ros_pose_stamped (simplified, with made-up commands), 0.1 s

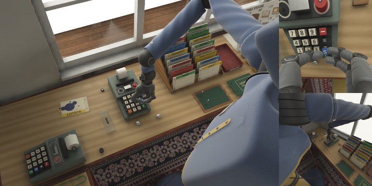R 583 -194 90, 5 6 -100, -59 -80 -8, 8, tips 0 -19 159, 15 15 161, -15 8 159. Base. Camera 177 454 1357, 30 -45 -84, -80 -60 3
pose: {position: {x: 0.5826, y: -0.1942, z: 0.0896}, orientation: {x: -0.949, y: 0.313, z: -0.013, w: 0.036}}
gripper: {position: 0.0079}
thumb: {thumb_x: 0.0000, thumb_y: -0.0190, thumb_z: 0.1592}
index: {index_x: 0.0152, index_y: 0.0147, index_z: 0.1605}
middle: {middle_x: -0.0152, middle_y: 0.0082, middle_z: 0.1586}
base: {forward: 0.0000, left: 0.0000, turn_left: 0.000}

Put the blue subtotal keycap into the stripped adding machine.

pose: {position: {x: 0.5842, y: -0.1933, z: 0.0852}, orientation: {x: -0.949, y: 0.314, z: -0.013, w: 0.035}}
gripper: {position: 0.0000}
thumb: {thumb_x: 0.0000, thumb_y: -0.0146, thumb_z: 0.1569}
index: {index_x: 0.0152, index_y: 0.0088, index_z: 0.1577}
middle: {middle_x: -0.0152, middle_y: 0.0084, middle_z: 0.1583}
